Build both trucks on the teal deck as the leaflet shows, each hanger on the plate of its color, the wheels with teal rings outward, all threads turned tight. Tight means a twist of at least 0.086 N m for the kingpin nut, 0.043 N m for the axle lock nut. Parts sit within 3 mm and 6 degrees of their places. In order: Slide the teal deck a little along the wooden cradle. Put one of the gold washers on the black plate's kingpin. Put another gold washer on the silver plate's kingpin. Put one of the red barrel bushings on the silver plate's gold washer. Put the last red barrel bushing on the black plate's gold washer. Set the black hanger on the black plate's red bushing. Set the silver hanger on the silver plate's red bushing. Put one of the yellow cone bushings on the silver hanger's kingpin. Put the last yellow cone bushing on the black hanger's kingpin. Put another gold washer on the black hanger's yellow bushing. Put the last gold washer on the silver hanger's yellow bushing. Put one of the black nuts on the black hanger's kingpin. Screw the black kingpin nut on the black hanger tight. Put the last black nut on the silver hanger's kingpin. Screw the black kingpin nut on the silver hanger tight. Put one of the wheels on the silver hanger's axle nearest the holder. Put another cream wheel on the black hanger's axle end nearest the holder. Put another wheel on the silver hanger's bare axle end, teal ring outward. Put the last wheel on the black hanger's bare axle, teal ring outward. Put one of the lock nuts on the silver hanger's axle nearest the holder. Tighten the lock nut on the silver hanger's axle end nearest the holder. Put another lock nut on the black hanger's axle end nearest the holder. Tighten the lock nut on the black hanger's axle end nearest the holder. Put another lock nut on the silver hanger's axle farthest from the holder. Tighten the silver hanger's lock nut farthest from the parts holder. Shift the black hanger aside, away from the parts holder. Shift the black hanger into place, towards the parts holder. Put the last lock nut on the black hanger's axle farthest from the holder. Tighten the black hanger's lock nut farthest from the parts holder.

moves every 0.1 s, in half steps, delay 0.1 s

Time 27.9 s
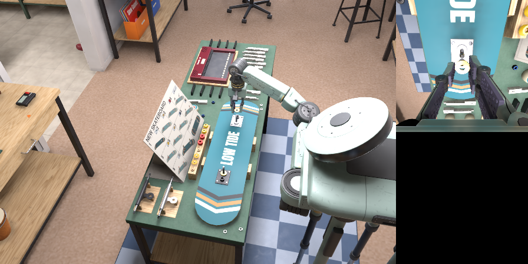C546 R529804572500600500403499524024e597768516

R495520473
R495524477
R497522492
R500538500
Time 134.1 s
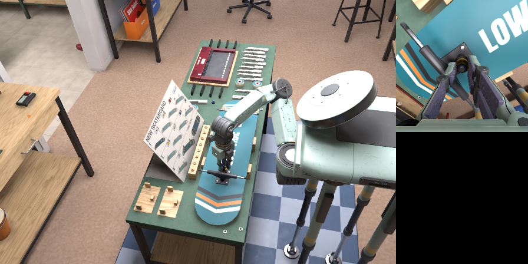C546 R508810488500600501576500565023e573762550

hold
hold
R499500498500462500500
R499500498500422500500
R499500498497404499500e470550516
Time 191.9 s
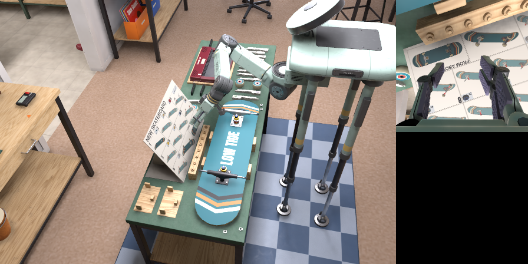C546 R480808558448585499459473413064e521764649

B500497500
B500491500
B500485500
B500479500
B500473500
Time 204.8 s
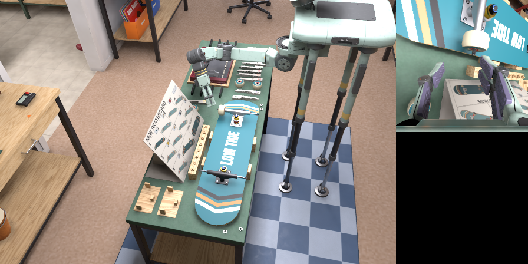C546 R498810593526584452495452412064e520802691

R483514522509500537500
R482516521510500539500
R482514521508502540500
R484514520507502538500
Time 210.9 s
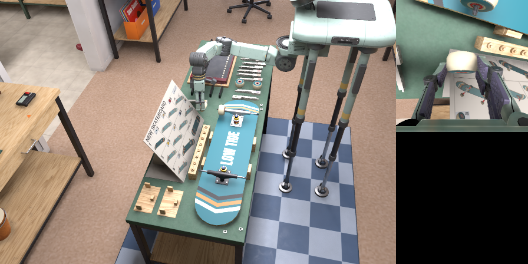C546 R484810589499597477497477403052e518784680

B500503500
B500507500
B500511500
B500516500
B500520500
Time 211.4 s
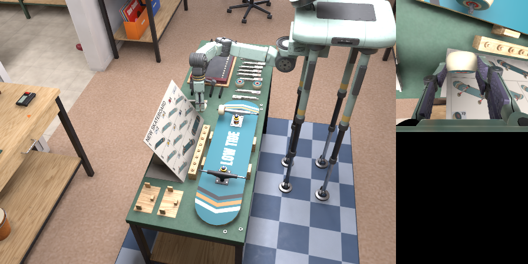C546 R483810587499597477497477403052e517784678

B500525500
B501528500
B501532500
B501536500
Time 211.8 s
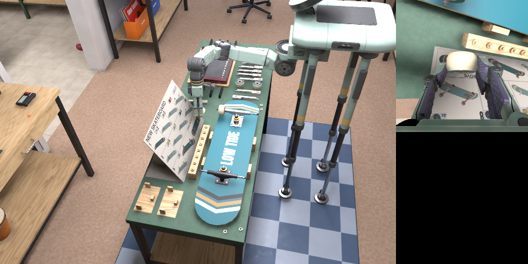C546 R481810577499597477497477403052e515784668

B500538500
B500540500
B500543500
B501544500
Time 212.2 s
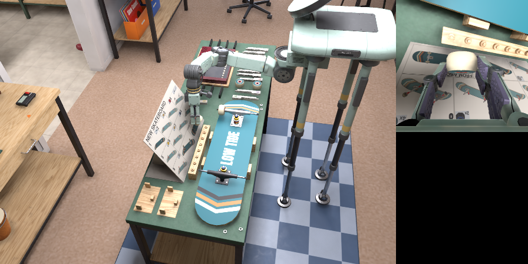C546 R477810562499597477497477403052e511784653

B501545500
B501546499
B500546499
B500545500
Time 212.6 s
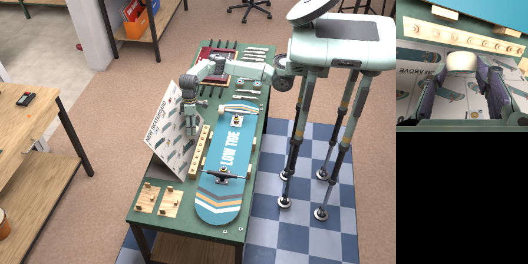C546 R472810544499597477497477403052e506784635

B500544500
B501543500
B501541500
B501539500
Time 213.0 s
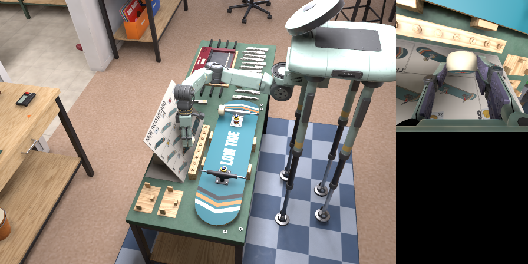C546 R468810526499597477497477403052e502784617

B500536500
B500532500
B500529500
B501525500
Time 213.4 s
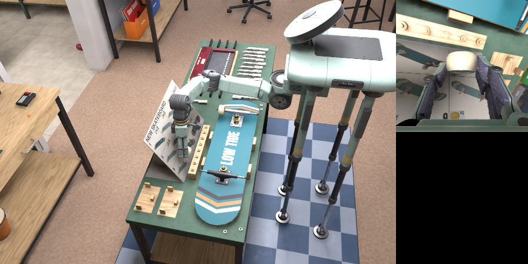C546 R464810512499597477497477403052e498784603

B500521500
B500517500
B500512500
B500508500
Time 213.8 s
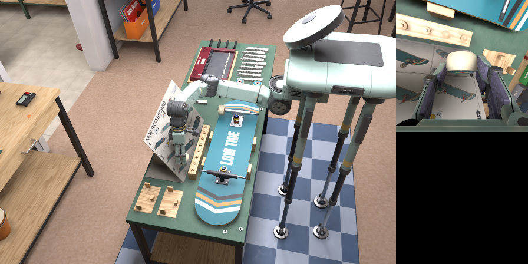C546 R462810503499597477497477403052e495784594

hold
hold
hold
hold
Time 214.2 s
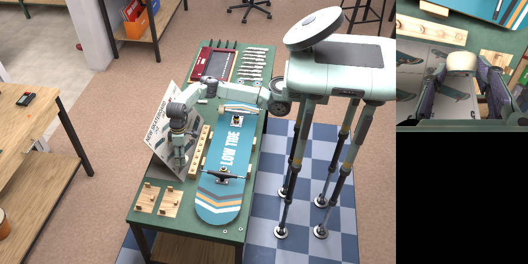C546 R461810501499597477497477403052e495784592

hold
hold
R502498499501500497500
R503494493502502489500
R508490486504504481500e498480471
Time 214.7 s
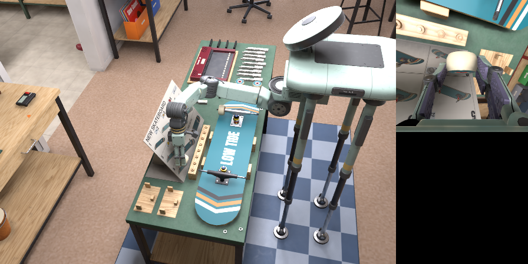C546 R461810501500597477497477403052e495784592

R512488481505506471500e499458458
R515486479506508465500e502456454
R514482477507508462500e500470443
R513484475507508462500e499476434
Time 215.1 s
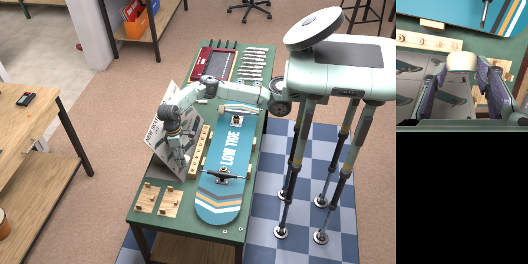C546 R464807497518597481489483402052e495778584

R513484475507508462500e500482433
R514486474508508464500e501494431
R514498474508508464500e499506432
R514516477510506468500e502512440
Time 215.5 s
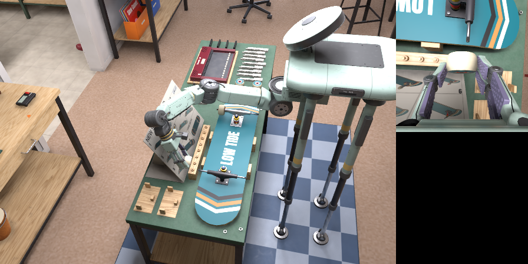C546 R466804492542589484480492402052e495774570

R508540486508504479500e500518467
R503554493502502492500
R500540500
hold
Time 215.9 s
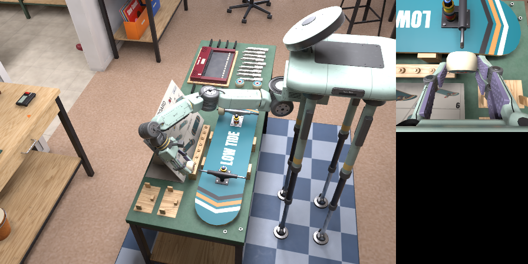C546 R468811489556582487476500403052e494778562

R500500500
hold
R503500501
R515498498502502499500
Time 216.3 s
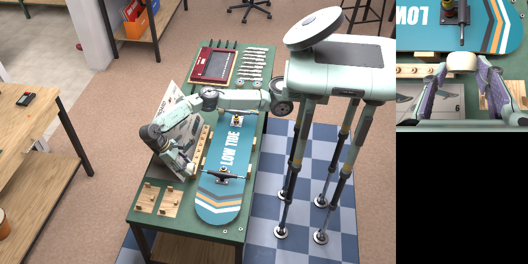C546 R468813489556582486476500403052e494779563

R527498495502506499500
R528498492
R521500496
R511500498
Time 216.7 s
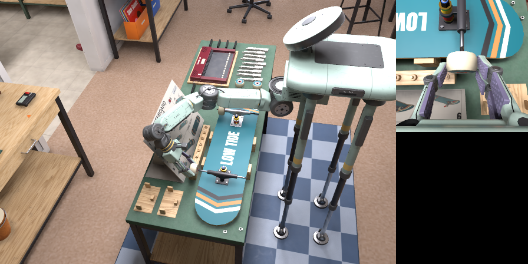C546 R472813488555582485474501404052e494779567

hold
hold
hold
R514500496
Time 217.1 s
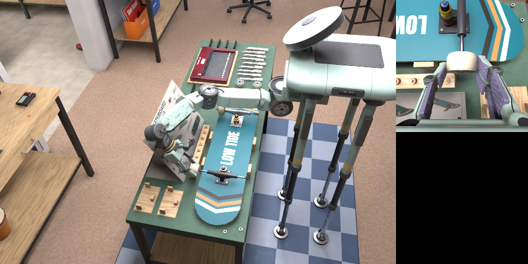C546 R474813488556582485474501404052e494779568

R526500493
R532498491
R532498491
R529500493
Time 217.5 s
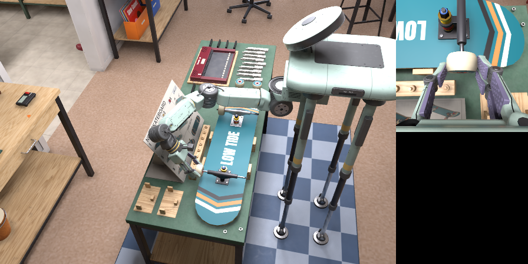C546 R479813486555582485474501404052e494779569

R525500494499500498500
R517500497
hold
hold
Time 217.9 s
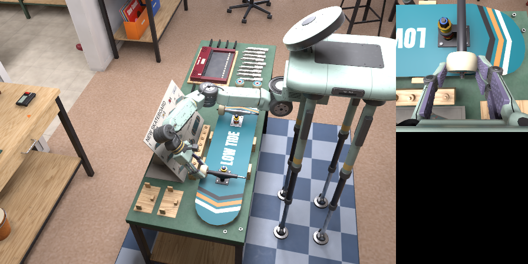C546 R483813485556582485474500404052e494779571

hold
R498500501500500500512
hold
hold
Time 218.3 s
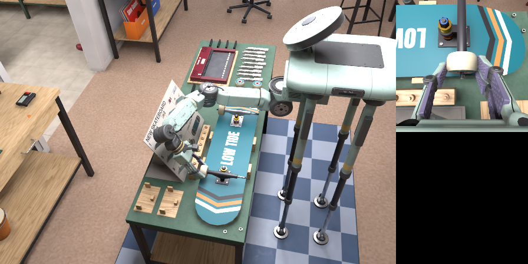C546 R483813485556582485474500404055e494779571

hold
hold
hold
hold
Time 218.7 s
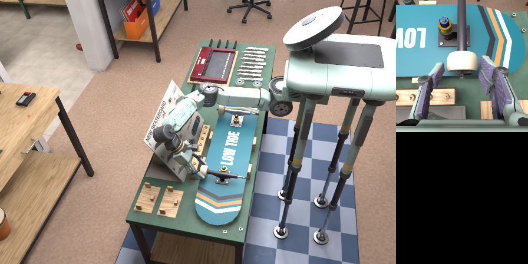C546 R483813486556582485474500404064e494779571

hold
hold
hold
hold
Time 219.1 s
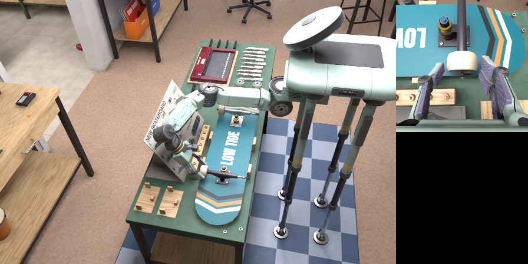C546 R483813486556582485474500404064e494779571

R489484502
R478466509501500502500
R470460528508502505500
R468468551514506508500
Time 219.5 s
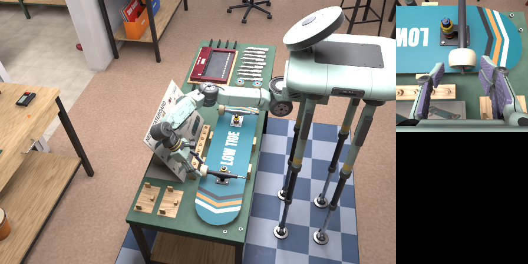C546 R480808487555582486474501404064e494778570

R473486574523510509500
R483502589529512512500e512466552
R488512597532512513500e513466558
R488512597532512513500e516468556
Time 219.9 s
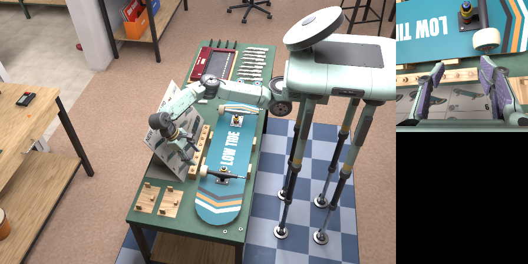C546 R475806503548588496466515407064e496771576

R487514596533512515500
R488512593530512514500
R491508579526510512500
R492508562521508508500
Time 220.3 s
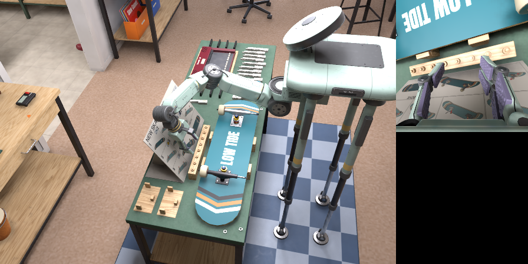C546 R473809523539591512456530416064e499765588

R497504533512504504500
R499502513
hold
R499500498
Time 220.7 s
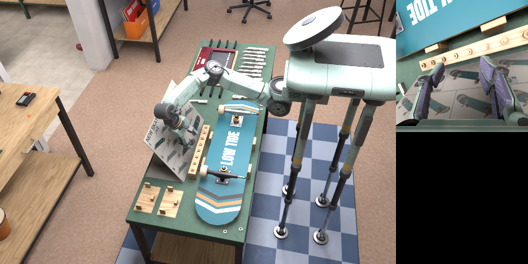C546 R472810529537591518452535419064e501763592

hold
B495497500
B487492500
B477486500
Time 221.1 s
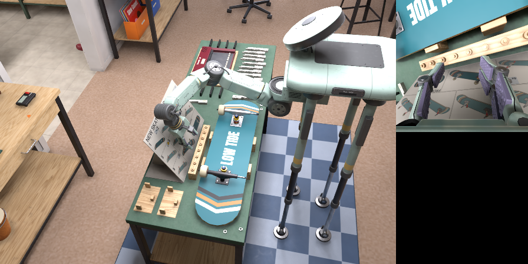C546 R473810529538591518452535419064e501763592

B468481500
B459477501
B452473501
B447469500
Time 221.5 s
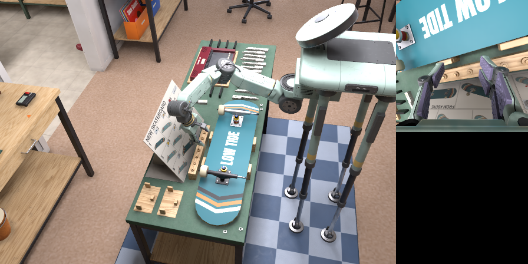C546 R489810533538591518453535419064e515763596

B443467500
B440466501
B440465501
B440465500
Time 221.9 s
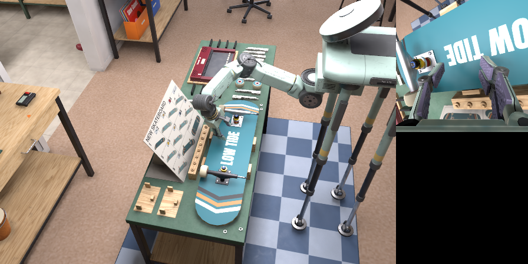C546 R516810541537591518453535419064e541763603

B443467500
B446469500
B451472501
B458475501
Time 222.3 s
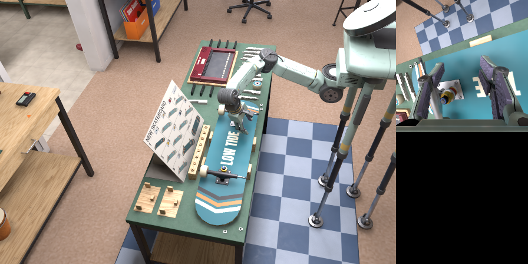C546 R542810548537591518453535419064e567763611

B466480501
B475486500
B485492500
hold
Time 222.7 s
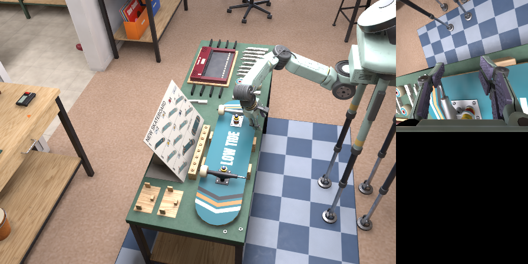C546 R557809553537591518453535419064e584763615

hold
R498500504 B500500500
R498484523508504505500
R496468545515508512500
